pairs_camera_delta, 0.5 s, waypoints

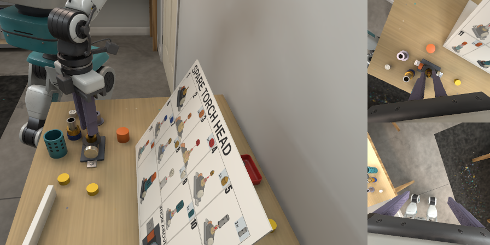R -689 -262 679, -6 77 63, -95 -25 21, 128. L -241 11 702, -7 78 63, 73 47 -50, 22. Base. Camera 547, 6 -77 -63

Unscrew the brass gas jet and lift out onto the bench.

R: position x=+0 y=+0 z=+0 | L: position x=+0 y=+0 z=+0 rotation rx=-1.1 ry=+12.8 rz=+10.4 grip=+4 | base forward=+0 left=+0 turn_left=+0.0
